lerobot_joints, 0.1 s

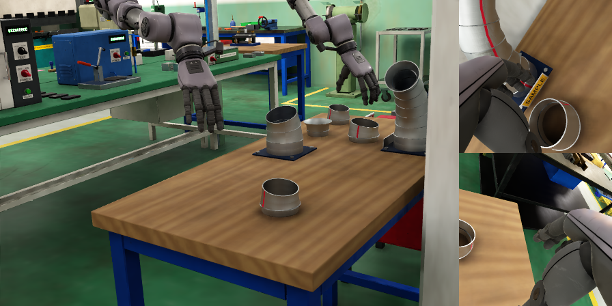R joints 30 -15 52 159 46 -167, 622 1 215, 0 0 -100, 100 0 0, 96, tips 15 -12 123, 26 105 124, 5 106 125, -16 106 122, -40 102 103. L joints -34 46 87 29 -31 25, 237 587 150, -22 3 -98, -94 -27 20, 96, tips 15 20 119, 27 -113 120, 5 -114 121, -17 -113 118, -40 -103 103. Torso joints 786. Base. Camera 1798 -306 485, -92 28 -28, 30 95 -5
{"right_j1.pos": 30.0, "right_j2.pos": -15.3, "right_j3.pos": 51.8, "right_j4.pos": 158.8, "right_j5.pos": 46.4, "right_j6.pos": -166.9, "right_grip.pos": 100, "right_thumb_x.pos": 15.0, "right_thumb_y.pos": -12.0, "right_thumb_z.pos": 123.1, "right_index_x.pos": 25.9, "right_index_y.pos": 105.4, "right_index_z.pos": 124.4, "right_middle_x.pos": 5.0, "right_middle_y.pos": 106.3, "right_middle_z.pos": 125.3, "right_ring_x.pos": -16.1, "right_ring_y.pos": 106.2, "right_ring_z.pos": 121.7, "right_little_x.pos": -39.7, "right_little_y.pos": 102.0, "right_little_z.pos": 103.2, "left_j1.pos": -33.9, "left_j2.pos": 46.3, "left_j3.pos": 86.7, "left_j4.pos": 29.1, "left_j5.pos": -31.2, "left_j6.pos": 25.2, "left_grip.pos": 100, "left_thumb_x.pos": 14.7, "left_thumb_y.pos": 20.0, "left_thumb_z.pos": 119.2, "left_index_x.pos": 26.8, "left_index_y.pos": -113.0, "left_index_z.pos": 120.3, "left_middle_x.pos": 5.0, "left_middle_y.pos": -113.9, "left_middle_z.pos": 120.9, "left_ring_x.pos": -16.8, "left_ring_y.pos": -113.4, "left_ring_z.pos": 117.8, "left_little_x.pos": -39.9, "left_little_y.pos": -102.9, "left_little_z.pos": 102.6, "t1.pos": 786.4, "forward.pos": 0.0, "left.pos": 0.0, "turn_left.pos": 0.0}

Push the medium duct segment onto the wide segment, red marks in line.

{"right_j1.pos": 30.0, "right_j2.pos": -15.3, "right_j3.pos": 51.7, "right_j4.pos": 158.8, "right_j5.pos": 46.4, "right_j6.pos": -166.9, "right_grip.pos": 100, "right_thumb_x.pos": 15.0, "right_thumb_y.pos": -12.0, "right_thumb_z.pos": 123.1, "right_index_x.pos": 25.9, "right_index_y.pos": 105.4, "right_index_z.pos": 124.4, "right_middle_x.pos": 5.0, "right_middle_y.pos": 106.3, "right_middle_z.pos": 125.3, "right_ring_x.pos": -16.1, "right_ring_y.pos": 106.2, "right_ring_z.pos": 121.8, "right_little_x.pos": -39.7, "right_little_y.pos": 102.0, "right_little_z.pos": 103.2, "left_j1.pos": -22.2, "left_j2.pos": 40.6, "left_j3.pos": 72.0, "left_j4.pos": 31.4, "left_j5.pos": -30.4, "left_j6.pos": 26.7, "left_grip.pos": 100, "left_thumb_x.pos": 14.6, "left_thumb_y.pos": 20.0, "left_thumb_z.pos": 119.2, "left_index_x.pos": 26.9, "left_index_y.pos": -112.9, "left_index_z.pos": 120.3, "left_middle_x.pos": 5.0, "left_middle_y.pos": -114.3, "left_middle_z.pos": 120.8, "left_ring_x.pos": -16.7, "left_ring_y.pos": -112.7, "left_ring_z.pos": 118.2, "left_little_x.pos": -40.7, "left_little_y.pos": -105.7, "left_little_z.pos": 100.6, "t1.pos": 786.5, "forward.pos": 0.0, "left.pos": 0.1, "turn_left.pos": 0.0}
